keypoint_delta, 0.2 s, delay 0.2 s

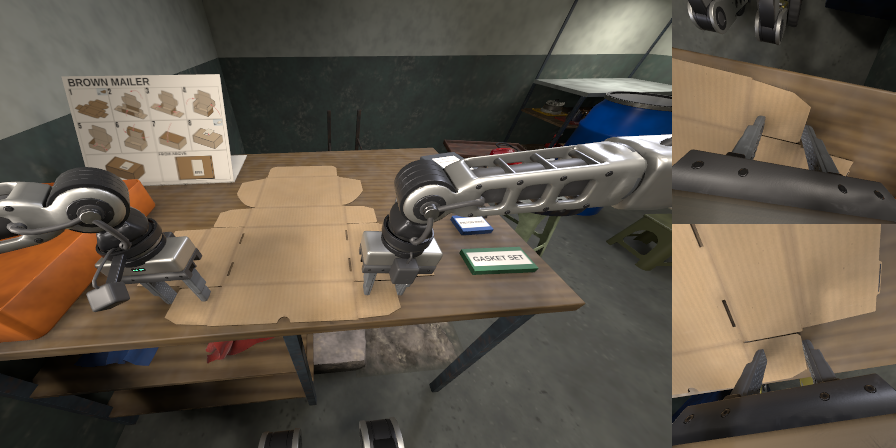R 88 360 228, -8 100 0, 100 8 5, 51. L -267 360 213, 7 100 1, -100 7 -4, 52. Base. Head -5 42. Camera 375, 0 67 74, 100 0 0

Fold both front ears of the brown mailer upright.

R531500482500500494491501499 L534500465511501496501499502 B500500500 E500500
